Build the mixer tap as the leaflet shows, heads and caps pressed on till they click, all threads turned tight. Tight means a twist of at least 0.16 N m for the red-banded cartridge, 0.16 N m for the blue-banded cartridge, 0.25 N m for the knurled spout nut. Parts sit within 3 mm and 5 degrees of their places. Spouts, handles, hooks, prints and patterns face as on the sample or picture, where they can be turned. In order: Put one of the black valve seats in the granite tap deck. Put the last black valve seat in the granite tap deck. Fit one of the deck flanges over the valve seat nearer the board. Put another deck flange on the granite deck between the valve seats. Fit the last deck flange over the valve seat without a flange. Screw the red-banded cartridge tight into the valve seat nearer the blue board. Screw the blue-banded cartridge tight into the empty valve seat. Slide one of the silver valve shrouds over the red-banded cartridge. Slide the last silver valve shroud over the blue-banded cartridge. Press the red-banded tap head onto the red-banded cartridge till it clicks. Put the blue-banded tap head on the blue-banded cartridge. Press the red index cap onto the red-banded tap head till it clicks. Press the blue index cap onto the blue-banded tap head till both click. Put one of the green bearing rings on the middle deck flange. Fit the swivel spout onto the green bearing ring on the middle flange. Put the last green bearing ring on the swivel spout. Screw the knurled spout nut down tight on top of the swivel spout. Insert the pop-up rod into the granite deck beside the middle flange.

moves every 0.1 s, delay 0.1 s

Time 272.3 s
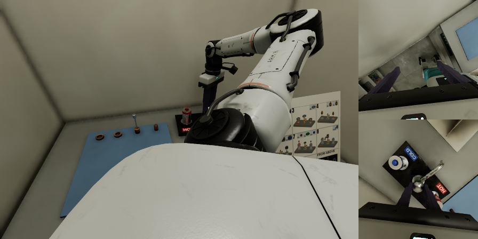C537 R538606410500600500431500427036e565518343 L432509191500600500519500598128e469477136 E421537

hold
hold
hold
R500500500500497500500
R500500500500481500500
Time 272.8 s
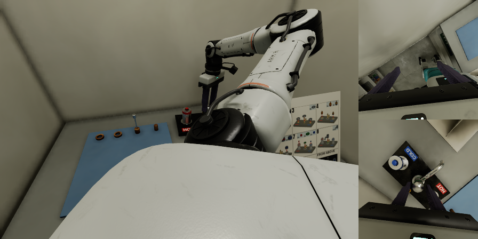C537 R538606410500600500432500427052e565518343 L432509191500600500519500598128e469477136 E421537

R500500500500463500500e505509499
R500500500500455500500
R500500500500457500500
R500500500500473500500
hold
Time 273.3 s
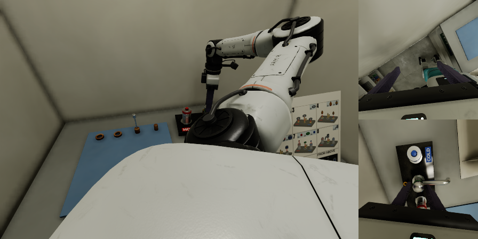C537 R538606410500600500491500400052e566521343 L432509191500600500519500598128e469477136 E421537

R500500500500499500500
R500500500500500500477
hold
hold
hold
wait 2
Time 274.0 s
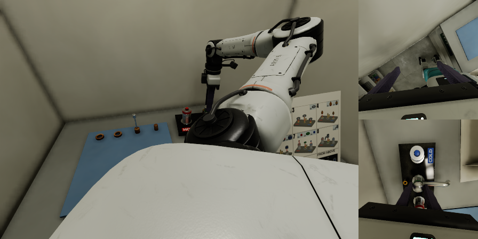C537 R538606410500600500495500400037e567521343 L432509191500600500519500598128e469477136 E421537

R500500500500503500500
R500500500500520500500e500499500
R500500500500538500490
R500500500500545500500
R500500500500544500500e496494501
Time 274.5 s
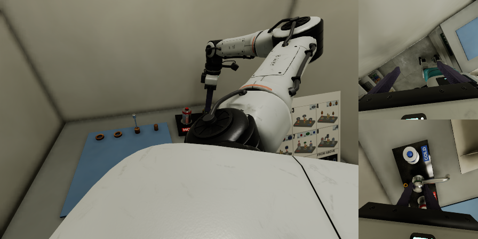C537 R538606410500600500467500405037e566520343 L432509191500600500519500598128e469477136 E421537

R500500500500529500500
R500500500500511500500
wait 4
R500500500500501500516
hold
hold
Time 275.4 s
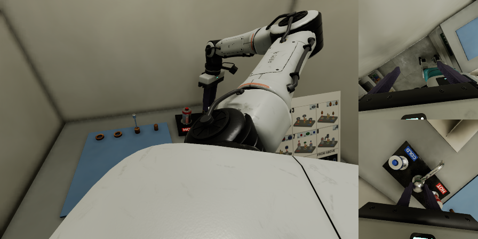C537 R538606410500600500432500427036e565518343 L432509191500600500519500598128e469477136 E421537

hold
hold
hold
R500500500500489500500
R500500500500471500500
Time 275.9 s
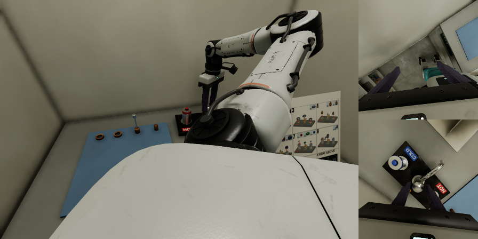C537 R538606410500600500433500426052e565518343 L432509191500600500519500598128e469477136 E421537

R500500500500458500500
R500500500500454500500e505510500
R500500500500464500500
R500500500500483500500
R500500500500496500500
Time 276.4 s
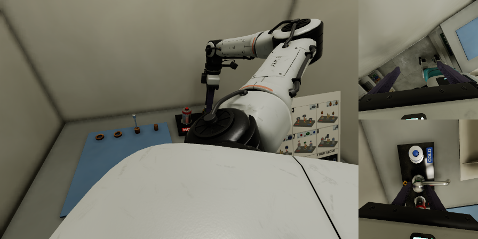C537 R538606410500600500493500400052e567522343 L432509191500600500519500598128e469477136 E421537

hold
R500500500500500500477
hold
hold
hold
hold
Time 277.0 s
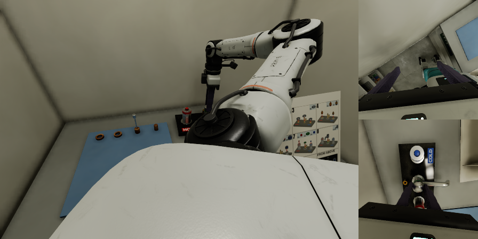C537 R538606410500600500495500400037e567522343 L432509191500600500519500598128e469477136 E421537

hold
R500500500500511500490
R500500500500529500500
R500500500500543500500
R500500500500547500500e497494500
R500500500500538500500
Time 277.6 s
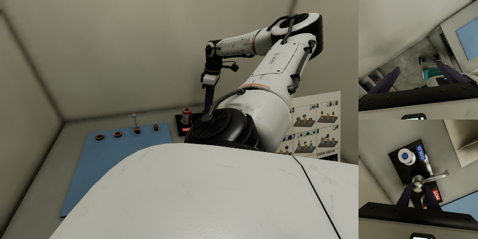C537 R538606410500600500453500412038e566519343 L432509191500600500519500598128e469477136 E421537

R500500500500519500500
R500500500500506500500
hold
hold
R500500500500501500516
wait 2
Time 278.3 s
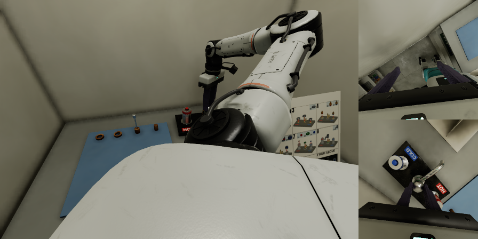C537 R538606410500600500432500427036e565518343 L432509191500600500519500598128e469477136 E421537

hold
R500500500500500500500
hold
R500500500500489500500
R500500500500471500500
R500500500500458500500e505508499
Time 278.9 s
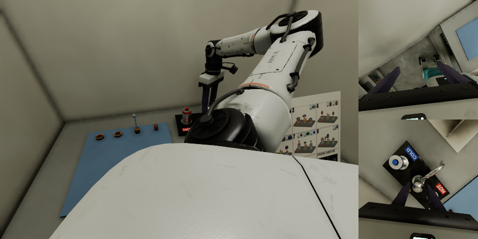C537 R538606410500600500436500423052e565518343 L432509191500600500519500598128e469477136 E421537

R500500500500454500500
R500501500500464500500
R500500500500483500500
R500500500
hold
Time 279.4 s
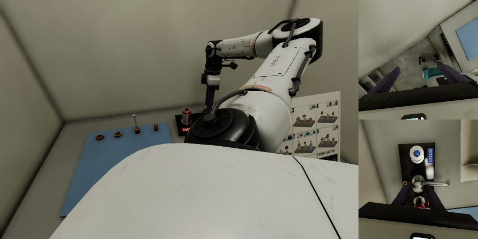C537 R538606410500600500494500400052e567521343 L432509191500600500519500598128e469477136 E421537

R500500500500500500477
hold
hold
hold
hold
hold
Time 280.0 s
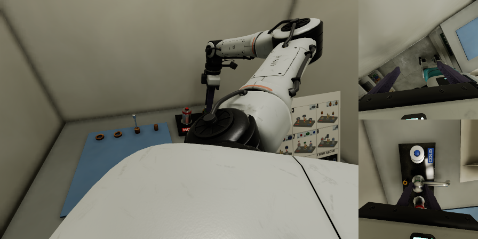C537 R538606410500600500495500400037e567521343 L432509191500600500519500598128e469477136 E421537

R500500500500511500500
R500500500500529500500e499498500
R500500500500542500500
R500500500500547500490
R500500500500538500500
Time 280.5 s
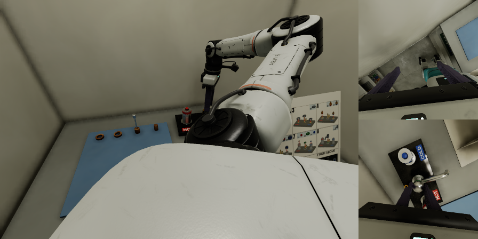C537 R538606410500600500453500412038e566520343 L432509191500600500519500598128e469477136 E421537

R500500500500519500500
hold
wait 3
R500500500500500500516
hold
hold
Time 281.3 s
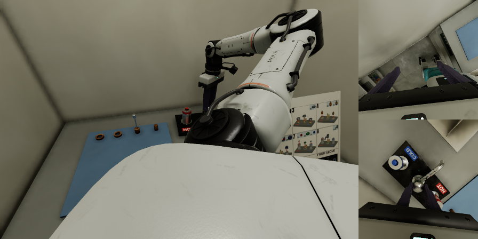C537 R538606410500600500432500427036e565518343 L432509191500600500519500598128e469477136 E421537

hold
R500500500500490500500
R500500500500471500500e505508499
R500500500500458500500
R500500499500454500500
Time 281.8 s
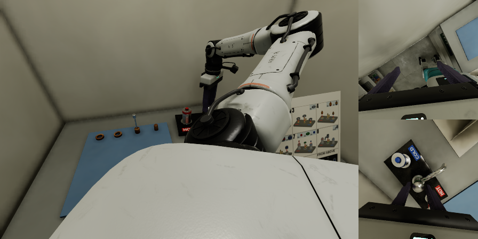C537 R538606410500600500447500415052e566519343 L432509191500600500519500598128e469477136 E421537

R500500500500464500500
R500500500500483500500
hold
hold
R501500500500500500477
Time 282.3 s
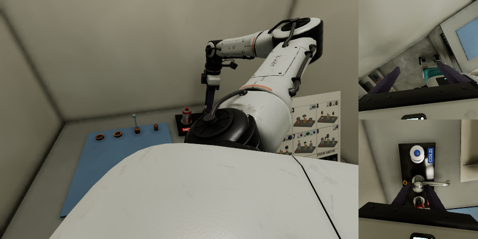C537 R538606410500600500495500400052e567521343 L432509191500600500519500598128e469477136 E421537

hold
R500500500
hold
hold
hold
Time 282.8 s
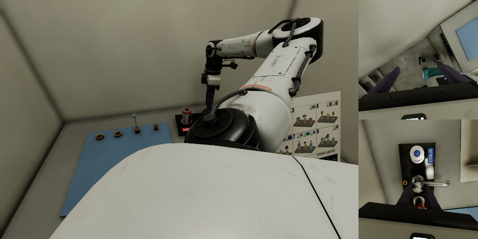C537 R538606410500600500495500400037e567521343 L432509191500600500519500598128e469477136 E421537

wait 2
R500500500500511500490
R500500500500529500500e499498500
R500500500500543500500
R500500500500547500500
R500500500500538500500
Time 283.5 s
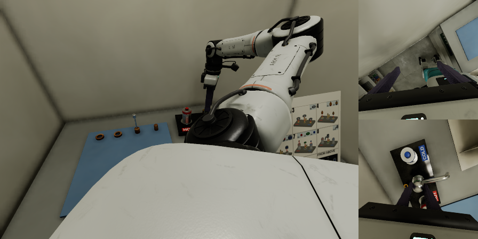C537 R538606410500600500461500408038e566520343 L432509191500600500519500598128e469477136 E421537

R500500500500519500500e499498500
R500500500500506500500
hold
hold
R500500500500501500516
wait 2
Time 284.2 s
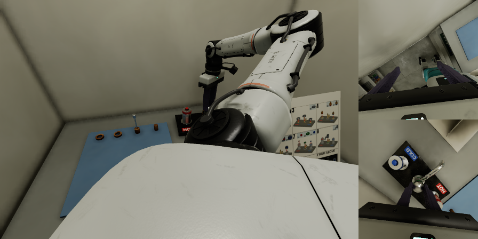C537 R538606410500600500432500427036e565518343 L432509191500600500519500598128e469477136 E421537

hold
hold
R500500500500500500500
R500500500500489500500
R500500500500471500500
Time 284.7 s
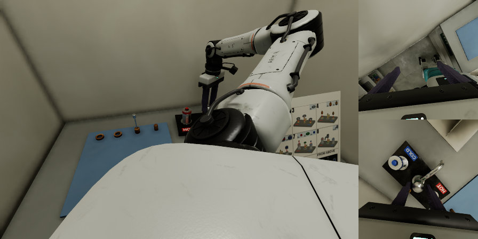C537 R538606410500600500433500426052e565518343 L432509191500600500519500598128e469477136 E421537

R500500500500458500500e505510500
R500500500500454500500
R500500500500464500500
R500500500500483500500
R500500500500496500500
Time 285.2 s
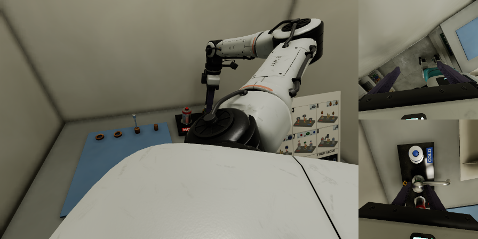C537 R538606410500600500493500400052e567522343 L432509191500600500519500598128e469477136 E421537

R500500500
R500500500500500500477
hold
hold
hold
hold
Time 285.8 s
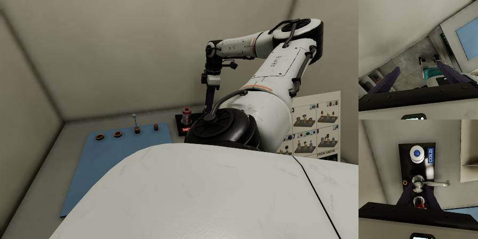C537 R538606410500600500495500400037e567522343 L432509191500600500519500598128e469477136 E421537

hold
R500500500500511500500
R500500500500530500490
R500500500500543500500e497495501
R500500500500546500500
R500500500500538500500
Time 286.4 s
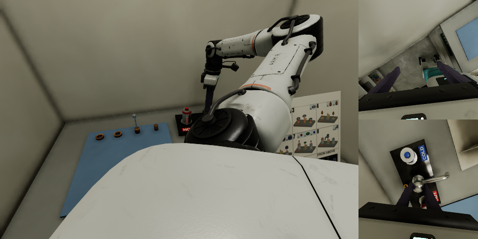C537 R538606410500600500460500408038e566520343 L432509191500600500519500598128e469477136 E421537

R500500500500519500500
hold
R500500500500501500500
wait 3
R500500500500500500516
hold
hold
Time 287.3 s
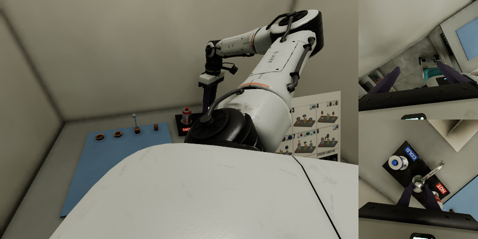C537 R538606410500600500432500427036e565518343 L432509191500600500519500598128e469477136 E421537

hold
hold
hold
R500500500500490500500
R500500500500471500500e504507500
